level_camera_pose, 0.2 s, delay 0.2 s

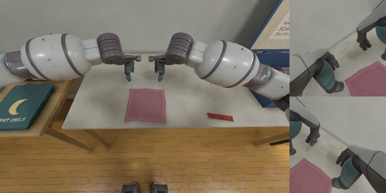R 84 436 475, -4 100 -1, -8 1 100, 54, tips 21 21 153, 30 95 155, 5 95 155. L -86 435 475, 4 100 0, -5 0 -100, 54, tips 21 -21 153, 30 -95 155, 5 -95 154. Base. Head 0 54. Camera 625, 0 81 58, 100 0 0
R521609369496600499492501600054t500500500i500500500m500500500 L478609369504600500495500400054t500500500i500500500m500500500 B500500500 E500500

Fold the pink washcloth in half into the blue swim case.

R524623358496600499493501600046t500502500i500498500m500499500 L482622359504600500494500400047t501498500i500503500m500503500
